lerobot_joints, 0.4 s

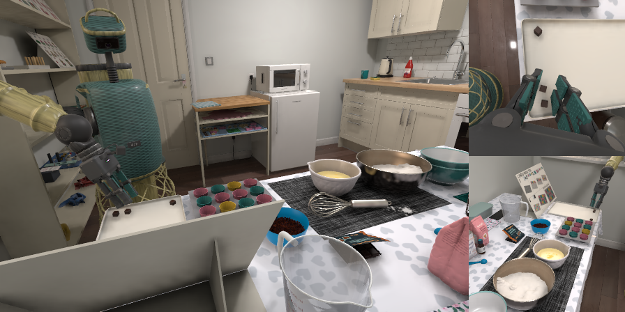R joints 143 41 34 123 -65 -35 5, 665 -147 63, 26 33 -91, 78 -62 -1, 28. Torso joints 398. Base. Camera 1375 -228 424, -77 53 -37, 58 81 -5
{"j1.pos": 143.1, "j2.pos": 41.4, "j3.pos": 33.5, "j4.pos": 123.1, "j5.pos": -65.4, "j6.pos": -35.2, "j7.pos": 5.0, "grip.pos": 25, "t1.pos": 398.4, "forward.pos": 0.0, "left.pos": 0.0, "turn_left.pos": 0.0}

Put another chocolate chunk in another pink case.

{"j1.pos": 141.4, "j2.pos": 40.2, "j3.pos": 32.8, "j4.pos": 123.1, "j5.pos": -67.4, "j6.pos": -32.9, "j7.pos": 6.7, "grip.pos": 25, "t1.pos": 398.0, "forward.pos": 0.0, "left.pos": 0.0, "turn_left.pos": 0.0}
